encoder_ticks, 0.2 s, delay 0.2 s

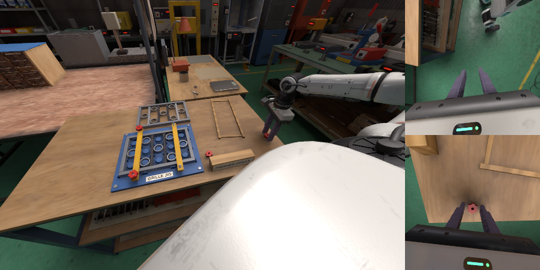R joints 68 108 -86 98 -86 72 -61, 257 -612 870, 0 0 -100, 77 -63 0, 46. L joints 105 89 -86 119 100 -106 -65, 330 419 1026, 0 0 -100, -99 11 0, 38. Torso joints 364. Base. Head -43 45. Camera 130 -56 1336, 52 -49 -70, -68 -73 0
2826,3277,1066,3166,1072,2873,1357,46,3244,3060,1068,3401,3181,837,1308,38,364,0,0,2048,1558,2557

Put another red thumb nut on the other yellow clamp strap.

2825,3277,1067,3166,1073,2873,1357,0,3244,3059,1068,3401,3181,837,1308,38,364,0,0,2048,1558,2557
